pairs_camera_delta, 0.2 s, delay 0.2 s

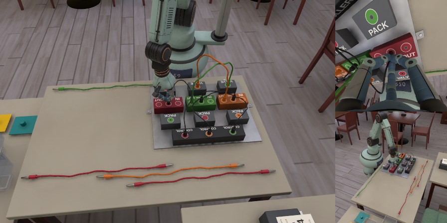R -2 -59 1096, 13 63 76, -64 -54 55, 0, tips 0 -9 148, 4 3 146, -8 6 145. Base. Camera 884, 1 -65 -76

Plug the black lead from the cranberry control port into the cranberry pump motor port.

position x=+5 y=+4 z=+8 rotation rx=-0.1 ry=-0.2 rz=+0.0 thumb thumb_x=+0 thumb_y=-2 thumb_z=-2 index index_x=+4 index_y=+2 index_z=-2 middle middle_x=+0 middle_y=-2 middle_z=-1 | base forward=+0 left=+0 turn_left=+0.0
